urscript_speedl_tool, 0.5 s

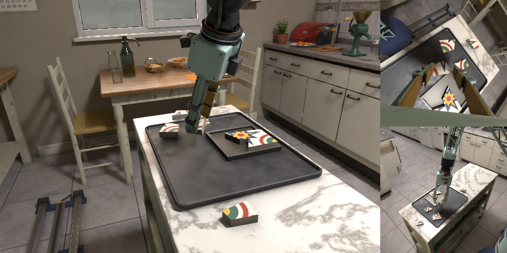R 16 277 691, -20 92 34, 49 -21 85, 66. Camera 365, -1 40 91, 100 4 0

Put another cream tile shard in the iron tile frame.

speedl(in_tool([-0.044, 0.054, 0.003, 0.35, 0.05, -1.21]), a=5)
rq_move(167)
